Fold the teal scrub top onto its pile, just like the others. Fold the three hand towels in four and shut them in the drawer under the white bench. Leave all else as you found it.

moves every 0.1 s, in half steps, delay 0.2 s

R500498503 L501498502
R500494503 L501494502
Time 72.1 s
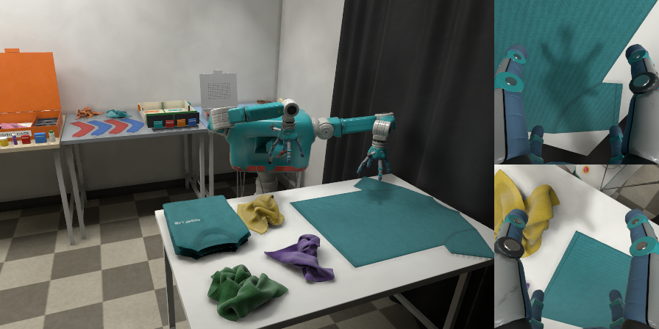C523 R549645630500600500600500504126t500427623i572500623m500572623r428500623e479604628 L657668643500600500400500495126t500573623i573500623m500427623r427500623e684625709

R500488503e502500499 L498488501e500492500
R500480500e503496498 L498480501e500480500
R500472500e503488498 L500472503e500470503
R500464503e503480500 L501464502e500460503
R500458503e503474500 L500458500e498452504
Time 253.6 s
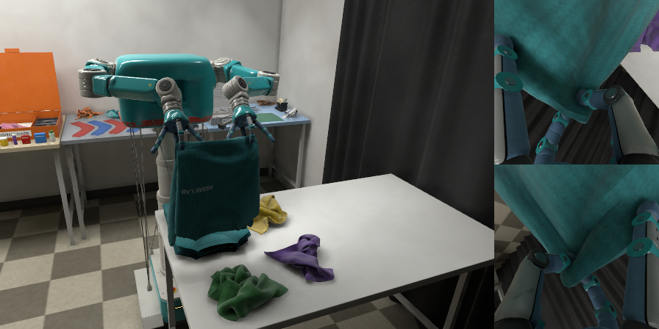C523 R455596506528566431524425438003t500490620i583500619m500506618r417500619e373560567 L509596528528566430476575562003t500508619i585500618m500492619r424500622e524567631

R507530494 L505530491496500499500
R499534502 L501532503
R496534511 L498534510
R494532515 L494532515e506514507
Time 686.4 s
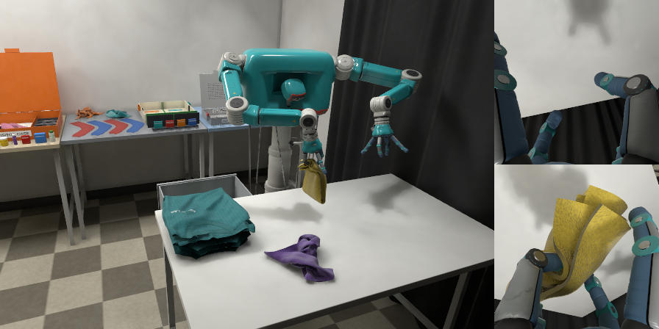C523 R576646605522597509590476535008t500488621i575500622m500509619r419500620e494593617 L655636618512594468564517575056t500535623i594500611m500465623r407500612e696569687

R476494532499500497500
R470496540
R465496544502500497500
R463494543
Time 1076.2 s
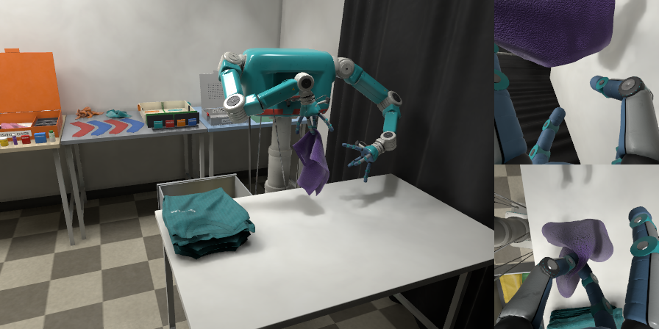C523 R576608618529596502461513409001t500494625i576500622m500508626r424500622e495588615 L626653626417535457475546585045t500529623i596500608m500471623r408500612e686603713

R511440491490482497500e506438479 L498498499508490529500
R509440492490482497500 L500498500508492529500
R508440494490482497500 L500500500508494529500e466538509
R508440494490482497500 L499500502510496530500e460542507
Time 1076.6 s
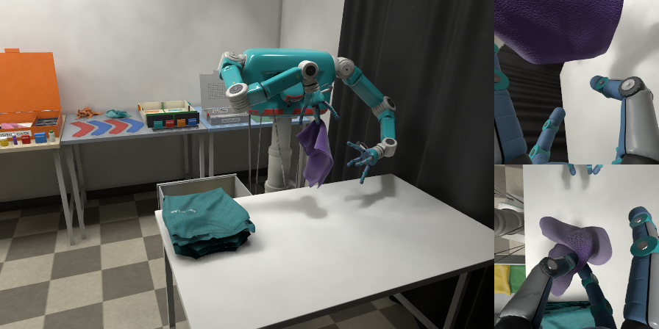C523 R579596615530595499474507404001t500494625i576500622m500508626r424500622e497576611 L626653626414518452460534585045t500529623i596500608m500471623r408500612e681610716

R510440495490482497500e509452492 L499500502510498530500e458540506
R508440494490482497500e501438490 L499498502510498530500e459538505
R506438493490482497500e500440492 L499500504510498530500e459536505
R506440493492482498500e505454497 L498500506510496528500e459532505
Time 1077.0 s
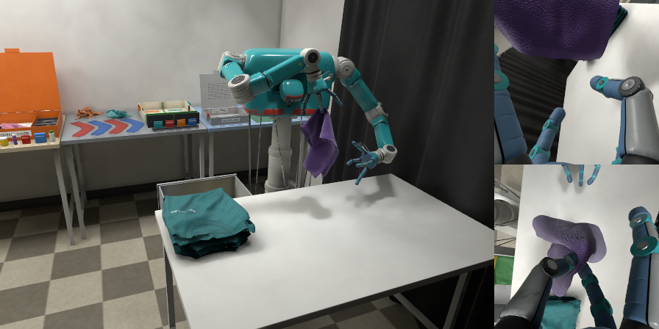C523 R580585614532595497485502401001t500494625i576500622m500508626r424500622e499565609 L626653626413503452453520586045t500529623i596500608m500471623r408500612e672618717

R506444495492484498500 L496500505509496526500e459528505
R504452499492486498500 L496498505508498523500e462524501
R502462499494490498500 L499498504505498518500
R502474499496492499500 L499498502505498512500e479514500
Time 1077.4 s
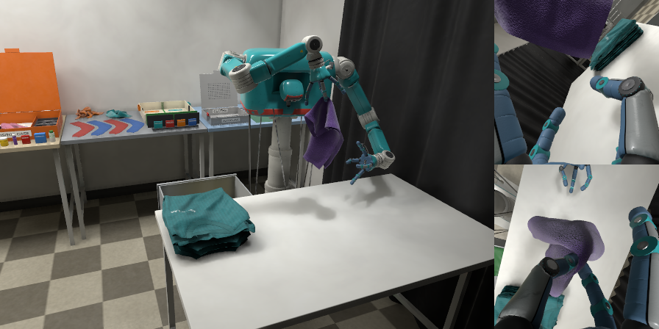C523 R582573613534594496497496400001t500494625i576500622m500508626r424500622e500556609 L626653627414490449449504586045t500529623i596500608m500471623r408500612e664624718

R502486501 L499498502502500507500
R499494502
hold
hold
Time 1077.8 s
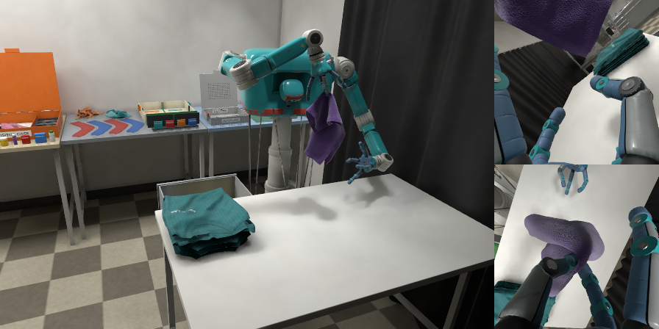C523 R582570612535594495501495400001t500494625i576500622m500508626r424500622e501554609 L626653627415485449448500586045t500529623i596500608m500471623r408500612e661626718

E500499
E507486
E521460
E536433
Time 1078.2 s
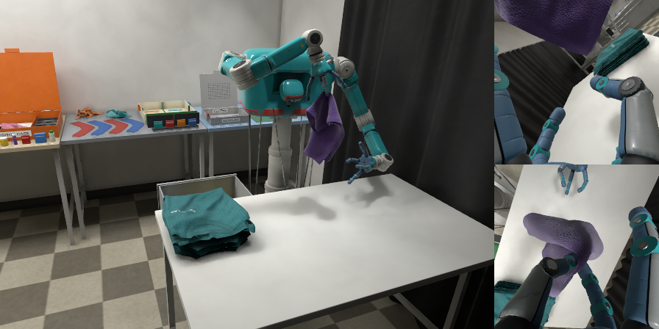C523 R582570612535594495501495400001t500494625i576500622m500508626r424500622e501554609 L626653627415485449448500586045t500529623i596500608m500471623r408500612e661626718

E544419
E540428
E526454
hold
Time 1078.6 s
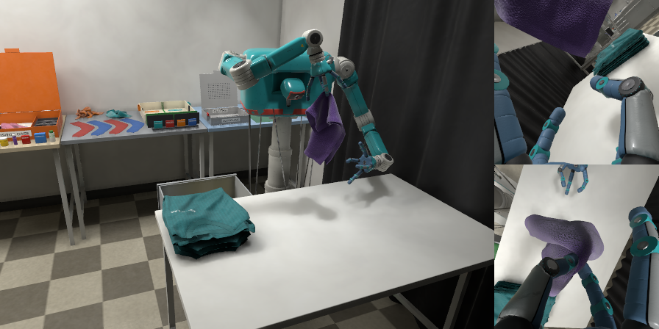C523 R582570612535594495501495400001t500494625i576500622m500508626r424500622e501554609 L626653627415485449448500586045t500529623i596500608m500471623r408500612e661626718

hold
hold
hold
hold
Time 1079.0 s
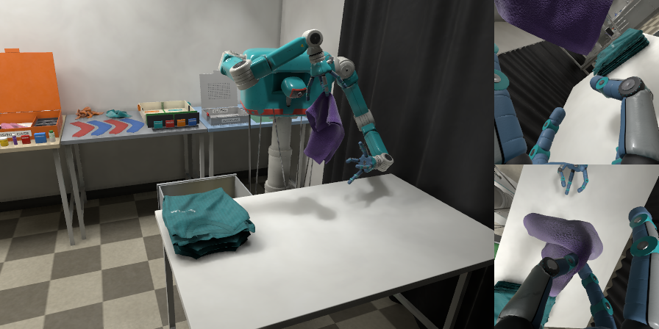C523 R582570612535594495501495400001t500494625i576500622m500508626r424500622e501554609 L626653627415485449448500586045t500529623i596500608m500471623r408500612e661626718

hold
hold
hold
hold
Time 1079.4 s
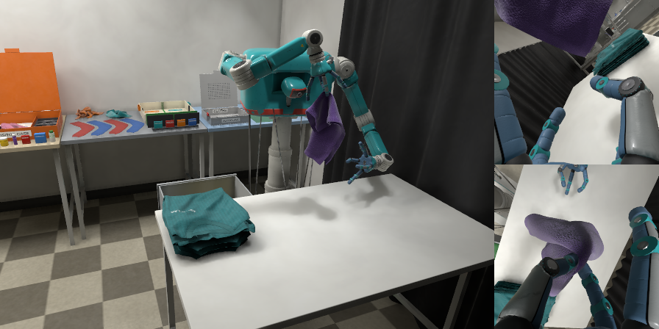C523 R582570612535594495501495400001t500494625i576500622m500508626r424500622e501554609 L626653627415485449448500586045t500529623i596500608m500471623r408500612e661626718

hold
hold
hold
hold
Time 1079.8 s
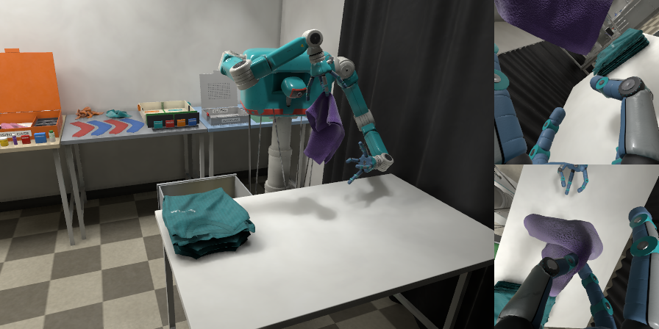C523 R582570612535594495501495400001t500494625i576500622m500508626r424500622e501554609 L626653627415485449448500586045t500529623i596500608m500471623r408500612e661626718

hold
hold
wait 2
R499496502498496499500
R500496500497492501500 L499496502
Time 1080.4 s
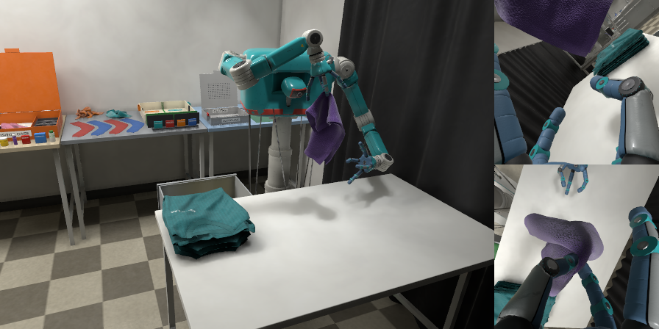C523 R582570612535594495501495400001t500494625i576500622m500508626r424500622e501554609 L626653627415485449448500586045t500529623i596500608m500471623r408500612e661626718

R500498500496486503500 L497496501
R502498501496482503500
R503496499495478502500 L496496503499500502500
R504494497495476502500 L496494503
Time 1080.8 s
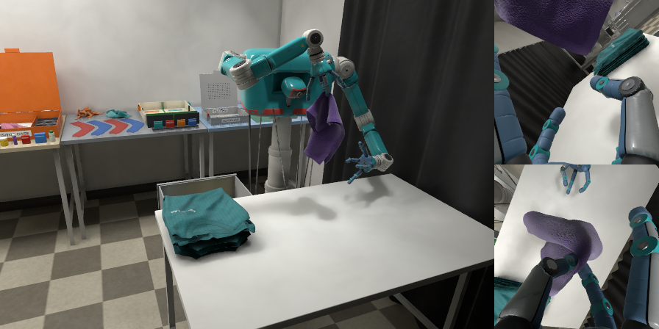C523 R582570612534594497512492401001t500494625i576500622m500508626r424500622e501554609 L625652627415485449448500586045t500529623i596500608m500471623r408500612e661626718

R502496496494474503500 L496494503
R501496498494474503500 L497496501499500502500
R503496499494474503500 L495496502
R503496499495474502500
